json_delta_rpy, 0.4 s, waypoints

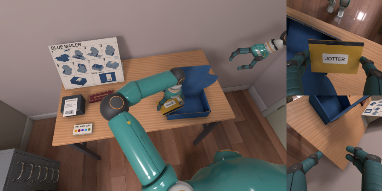R 628 -270 224, 22 56 -80, 55 61 57, 59, tips 0 -39 145, 12 38 146, -12 37 146. L 484 126 132, -1 1 -100, -30 95 1, 124, tips 0 74 144, 12 -68 146, -12 -68 146. Base. Camera 103 294 880, 52 -3 -85, -14 -99 -5

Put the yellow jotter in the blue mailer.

{"right": {"position": {"x": 0.2, "y": -0.1, "z": -1.1}, "rotation": {"roll": 0.0, "pitch": 0.1, "yaw": 0.0}, "thumb": {"thumb_x": 0.0, "thumb_y": -0.2, "thumb_z": 0.0}, "index": {"index_x": 0.0, "index_y": -0.5, "index_z": -0.2}, "middle": {"middle_x": 0.0, "middle_y": 0.4, "middle_z": -0.2}}, "left": {"position": {"x": 20.3, "y": -87.7, "z": -13.0}, "rotation": {"roll": -0.7, "pitch": -1.0, "yaw": -17.0}, "grip": 0.87, "thumb": {"thumb_x": 0.0, "thumb_y": -21.9, "thumb_z": 4.9}, "index": {"index_x": 0.0, "index_y": 16.1, "index_z": 3.4}, "middle": {"middle_x": 0.0, "middle_y": 15.9, "middle_z": 3.3}}, "base": {"forward": 0.0, "left": -0.1, "turn_left": 0.0}}
